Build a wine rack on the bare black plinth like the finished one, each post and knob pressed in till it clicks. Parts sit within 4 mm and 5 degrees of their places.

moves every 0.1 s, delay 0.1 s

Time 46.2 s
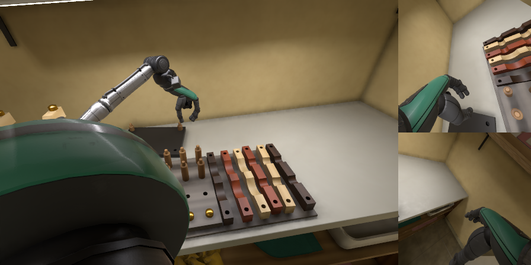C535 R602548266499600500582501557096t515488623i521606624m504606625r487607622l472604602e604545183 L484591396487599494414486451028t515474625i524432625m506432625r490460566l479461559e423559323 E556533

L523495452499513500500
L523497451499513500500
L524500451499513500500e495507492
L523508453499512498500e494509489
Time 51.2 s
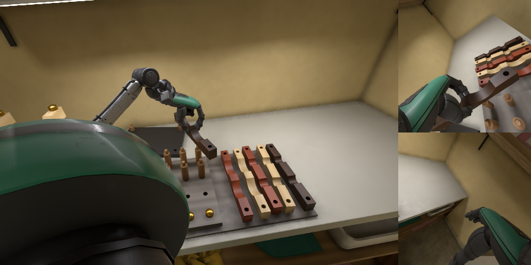C536 R602549266499600500582501557096t515488623i521606624m504606625r487607622l472604602e604545183 L486589381504600501414504450021t515471624i524435625m507435625r490457555l478458550e417574308 E556533

L471499543501481500500e502492509
L471500542501481501500e503492509
L471504539501481501500e502492508
L472509535501482500500
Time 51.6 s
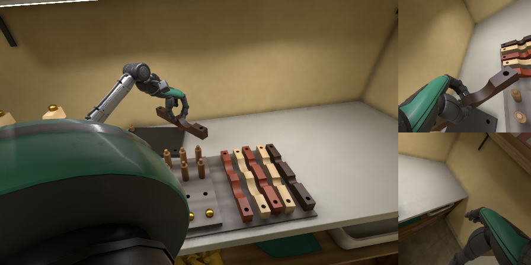C535 R602549266499600500582500557096t515488623i521606624m504606625r487607622l472604602e604545183 L473589400503600502431503427021t515471624i524435625m507435625r490457556l478458550e418571312 E556533

L472512532501482500500
L472512530501481501500
L472512528501481501500
L473512527501481501500
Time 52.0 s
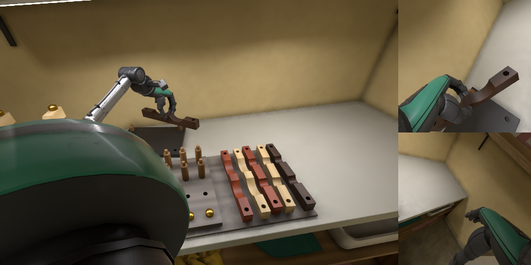C536 R602548266499600500582500557096t515488623i521606624m504606625r487607622l472604602e604545183 L461595414502600502454503411021t515471624i524435625m507435625r490457556l478458550e419568315 E556533

L471513528501481501500
L470514530501482501500
L470514530501483500500e507486514
L471514529501485500500
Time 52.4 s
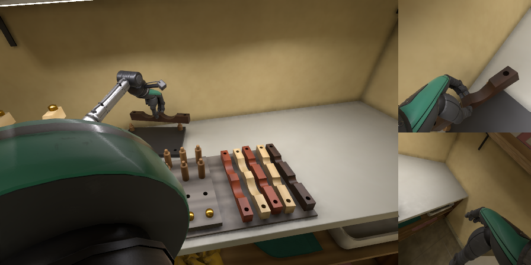C536 R602548266499600500582500557096t515488623i521606624m504606625r487607622l472604602e604545183 L448600426501600503480503402021t515471624i524435625m507435625r490457556l478458550e422565319 E556533

L478514521501490501500
L488512512501494501500
L495507505
hold
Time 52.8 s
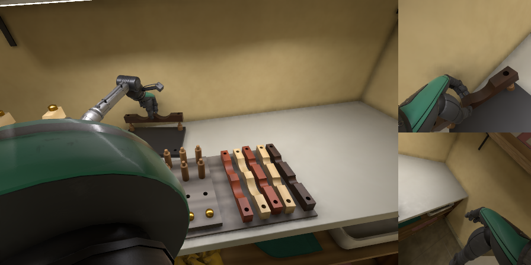C536 R602549266499600500582501557096t515488623i521606624m504606625r487607622l472604602e604545183 L439606434500600503494503400021t515471624i524435625m507435625r490457556l478458550e425560324 E556533

L500500500
hold
L500500500
L500503500499500501500
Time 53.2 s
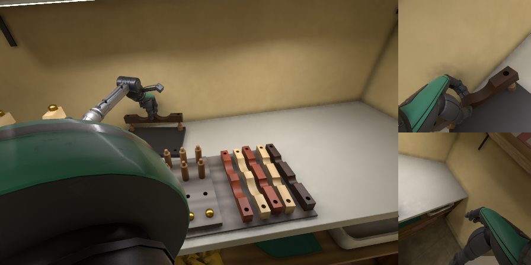C536 R602549266499600500582501557096t515488623i521606624m504606625r487607622l472604602e604545183 L439606434500600504494504400021t515471624i524435625m507435625r490457556l478458550e425560325 E556533

L500506500
L500506500
L500506500
L500506499
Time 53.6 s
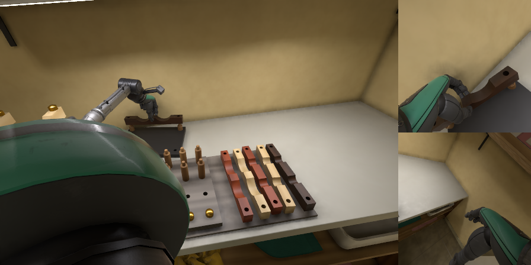C536 R602549266499600500582501557096t515488623i521606624m504606625r487607622l472604602e604545183 L439609434499600503494503400021t515471624i524435625m507435625r490457556l478458550e426560325 E556533

L500506499
L500507500
L500507500
hold
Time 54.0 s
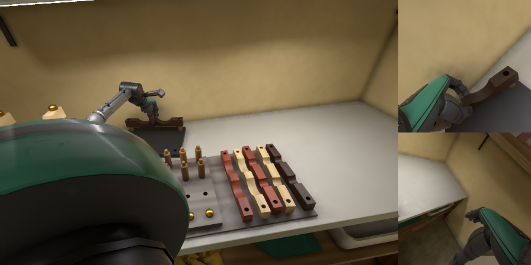C536 R602549266499600500582501557096t515488623i521606624m504606625r487607622l472604602e604545183 L439612434499600503494503400021t515471624i524435625m507435625r490457556l478458550e426561325 E556533

hold
L500502500
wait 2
L500501500t501487496i499506498m499507497
L500499500t500496499i500502500m500502499
L500490500t500501500i500499500m500499500
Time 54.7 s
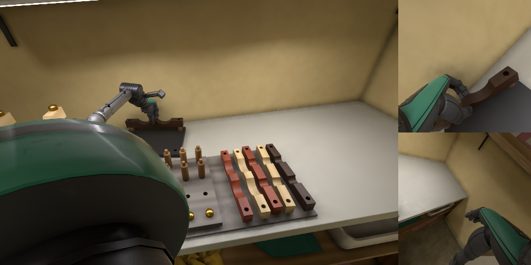C535 R602549266499600500582500557096t515488623i521606624m504606625r487607622l472604602e604545183 L439612434499600503494503400021t515471624i524435625m506435625r490457556l478458550e427561325 E556533

L503480497500499500500t500501500i500499500m500499500
L517479487501496501500t500501500i500498500m500498500
L530484475502493501500t500504500i500496500m500497500r500501501l500501501
L537488469504490500500m500496500r500501502l501503503e486513482
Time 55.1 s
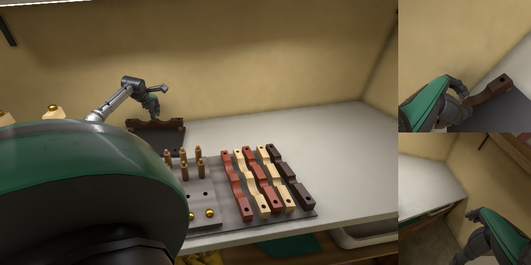C536 R602549266499600500582501557096t515488623i521606624m504606625r487607622l472604602e604545183 L444606431498600504498504400025t515473624i524433625m507433625r490457556l478458551e424562323 E556533

L540490468504488500500r500502506l500501504
L540492465504489500500r500501504l501501503
L539493463503489500500r500502506l501500506
L536494460503490500500r500501505l501501504
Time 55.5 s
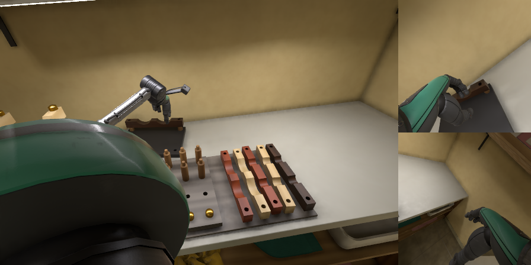C536 R602549266499600500582501557096t515488623i521606624m504606625r487607622l472604602e604545183 L463601414497599511516511402032t515476624i524430625m507430625r490459561l479461556e420568315 E556533

L534494457503491500500l500500504e498504495
L532496455502492500500e499501498
L531496455501492500500r500500501l500500501
L530496455501493500500
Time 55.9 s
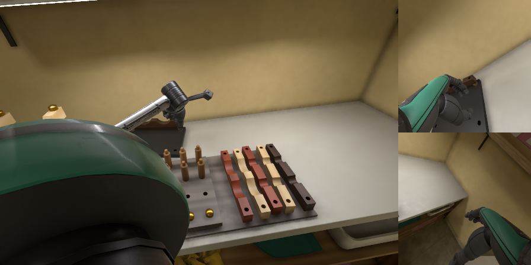C535 R602549266499600500582501557096t515488623i521606624m504606625r487607622l472604602e604545183 L476599398495599515527516405032t515476624i524430625m507429625r490460565l478461559e419570314 E556533

L530496456502494501500
L529498458501494501500e507493512
L526500462500495500500e508489515
L519502473
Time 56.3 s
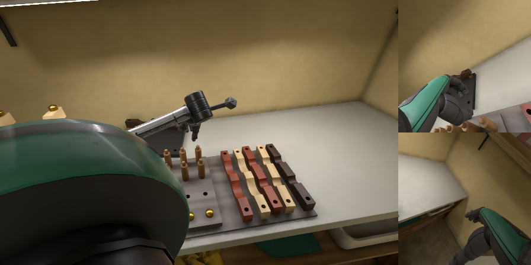C535 R602549266499600500582500557096t515488623i521606624m504606625r487607622l472604602e604545183 L488597380493598518536519409032t515476624i524430625m507429625r490460566l479461560e421569317 E556533

L511505483499499500500
L505504492
hold
hold
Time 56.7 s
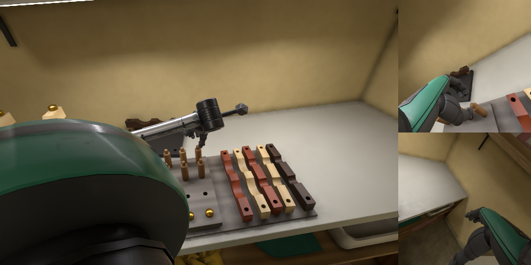C536 R602548266499600500582501557096t515488623i521606624m504606625r487607622l472604602e604545183 L492598373493598518538519410032t515476624i524430625m507429625r490460566l479461560e423567320 E556533

hold
L500507500t500495500i500504500m500505500
L499513500499499500500
L498515500t500495500i500504500m500505500
L499512500t500495500i500504500m500505500
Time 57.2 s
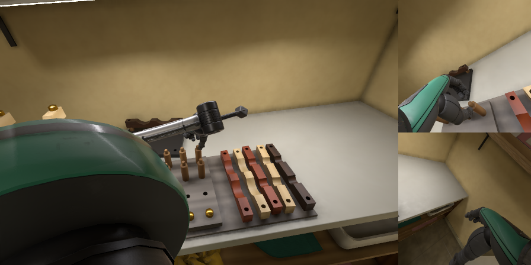C535 R602549266499600500582500557096t515488623i521606624m504606625r487607622l472604602e604545183 L492601373493598517539518410025t515473625i524433625m507433625r490460566l479461560e423568319 E556533

L500508500t500496500i500504500m500505500
L500504500t500496500i500505500m500505500
Lt500495500i500505500m500505500
Lt500495500i500505500m500505500
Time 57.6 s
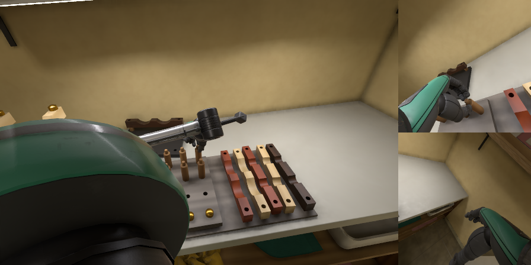C535 R602549266499600500582501557096t515488623i521606624m504606625r487607622l472604602e604545183 L492605374493598517539518410015t515468625i524437625m507439625r490460566l479461560e423569319 E556533

Lt500495500i500505500m500505500
Lt500495500i500505500m500505500
Lt499500500i500505500m500501500
Lt500495498i499501499m500502498
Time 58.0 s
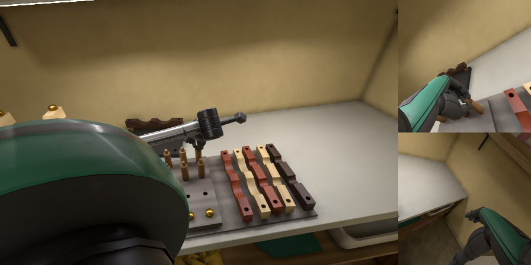C535 R602549266499600500582500557096t515488623i521606624m504606625r487607622l472604602e604545183 L492605374493598517539518410006t515464625i524443626m507444626r490460566l479461560e423569319 E556533

L500500500t500492497i499501499m499503498r500500497l500500497
L500499500l501500497
L500498500i499504499m500504499
L500497499r500500497l501499498
